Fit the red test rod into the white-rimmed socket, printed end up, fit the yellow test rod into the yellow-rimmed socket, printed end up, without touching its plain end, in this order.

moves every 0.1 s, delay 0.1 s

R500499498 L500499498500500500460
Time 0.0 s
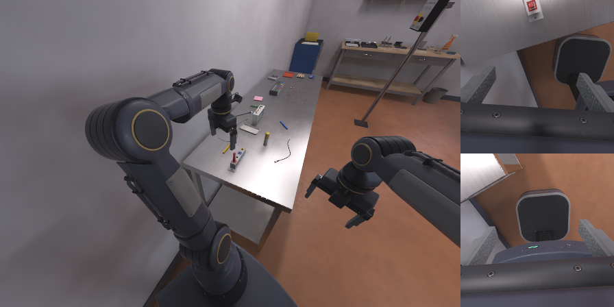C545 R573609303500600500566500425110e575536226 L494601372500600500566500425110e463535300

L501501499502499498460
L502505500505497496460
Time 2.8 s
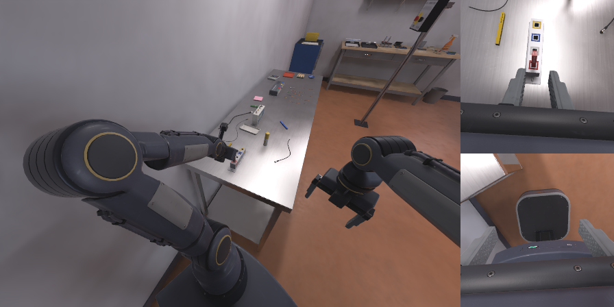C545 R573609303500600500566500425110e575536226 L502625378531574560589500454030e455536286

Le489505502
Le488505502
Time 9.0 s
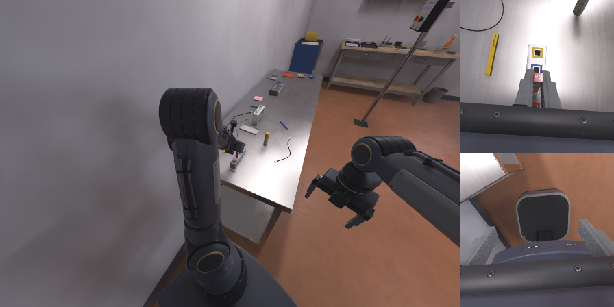C545 R573609303500600500566500425110e575536226 L512637400530574559589500455009e485536313

L500504498
L499505499
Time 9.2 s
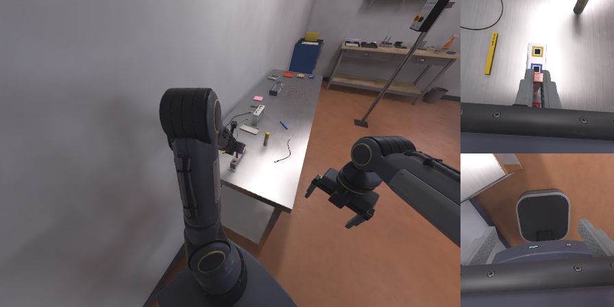C545 R573609303500600500566500425110e575536226 L512638400530574560589500455009e484536314

L499505499
L500505498e498502505
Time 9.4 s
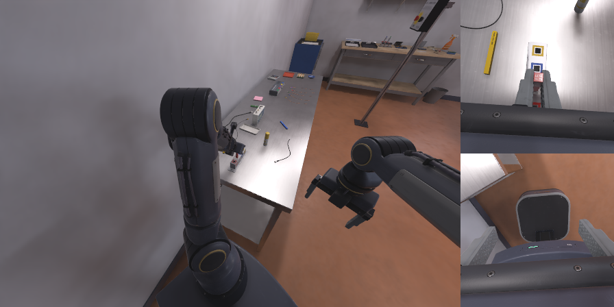C545 R573609303500600500566500425110e575536226 L512639400530574559589500454009e484537315

L500505498
L499504499
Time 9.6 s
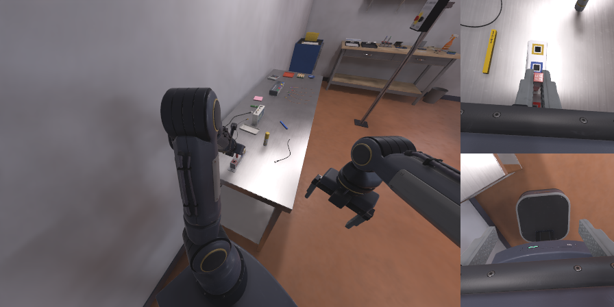C545 R573609303500600500566500425110e575536226 L512640400530574560589500455009e484537316

L500504498
L500504498
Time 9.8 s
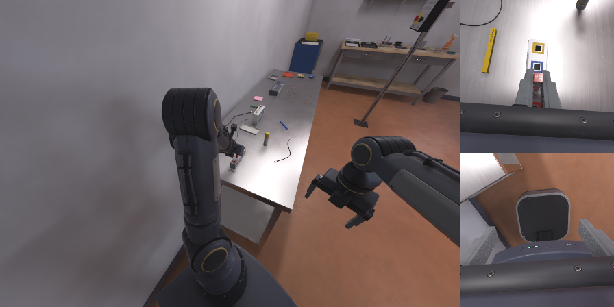C545 R573609303500600500566500425110e575536226 L512641400530574559589500454009e485537316

L500505498
L500505499
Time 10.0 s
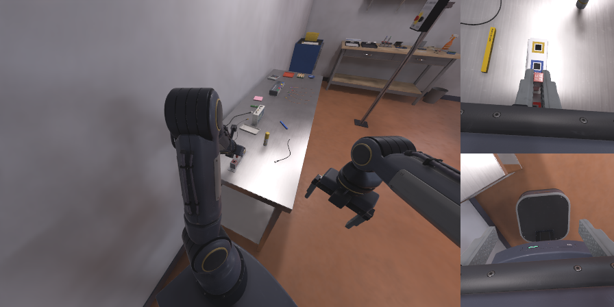C545 R573609303500600500566500425110e575536226 L512643400530574560589500455009e486538317

L500505499
L500504498
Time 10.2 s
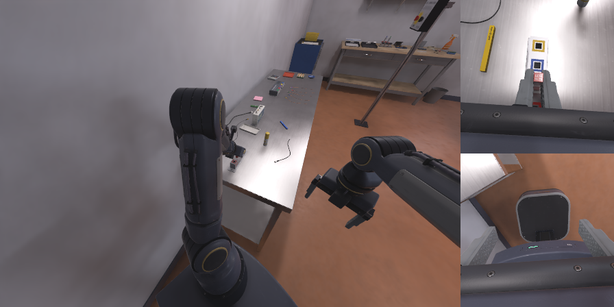C545 R573609303500600500566500425110e575536226 L512644400530575559589500455009e487538318

L499503498
L500502498
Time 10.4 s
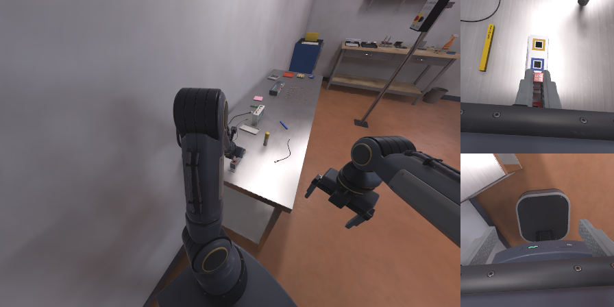C545 R573609303500600500566500425110e575536226 L512645400530574560589500455009e488538319

hold
hold
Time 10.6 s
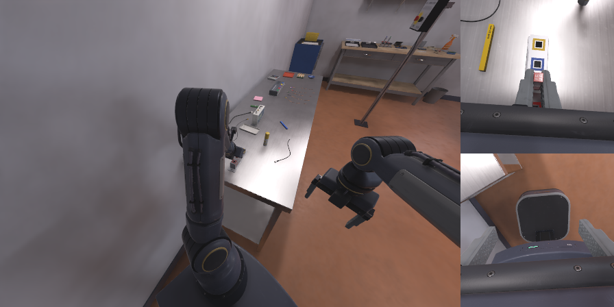C545 R573609303500600500566500425110e575536226 L512645401530574560589500454009e489538319

L500499499500500500500
hold
hold
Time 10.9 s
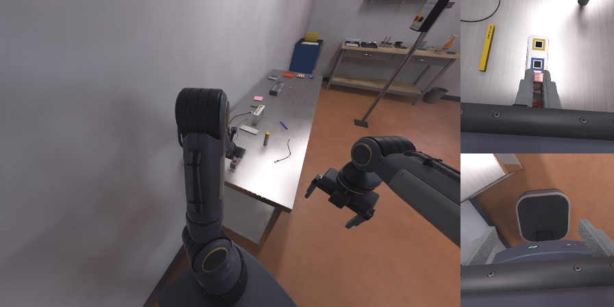C545 R573609303500600500566500425110e575536226 L512645401530574560589500454009e488538319

hold
L500499499500500500519
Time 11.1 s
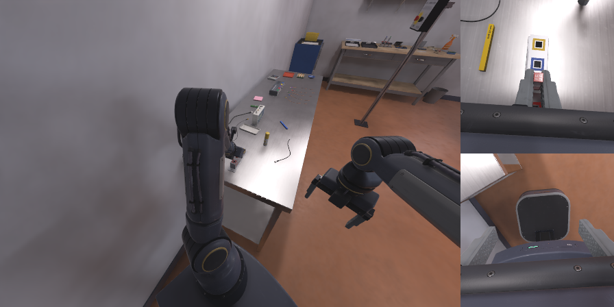C545 R573609303500600500566500425110e575536226 L512645401530574560589500454009e488538319

hold
hold
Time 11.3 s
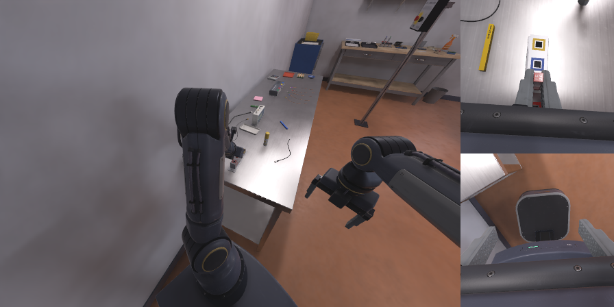C545 R573609303500600500566500425110e575536226 L512645401530574560589500455009e488538319

hold
hold
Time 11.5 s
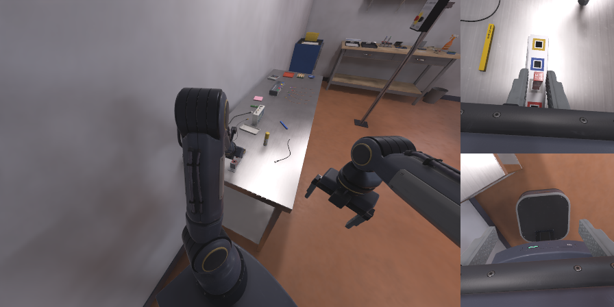C545 R573609303500600500566500425110e575536226 L512645401530574560589500455028e488538319

hold
hold
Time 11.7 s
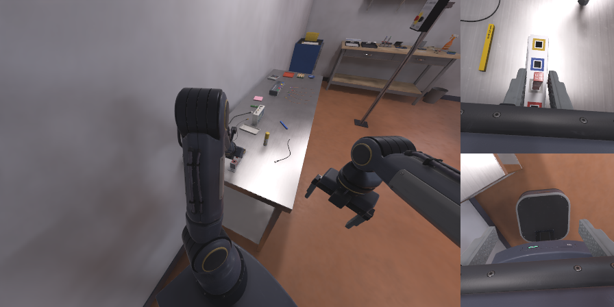C545 R573609303500600500566500425110e575536226 L512645401530574560589500455028e488538319

hold
hold
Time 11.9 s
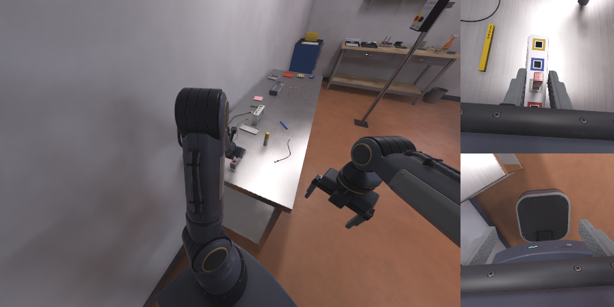C545 R573609303500600500566500425110e575536226 L512645401530574560589500454028e488538319

L497494494501500500500
L495488489503500499500
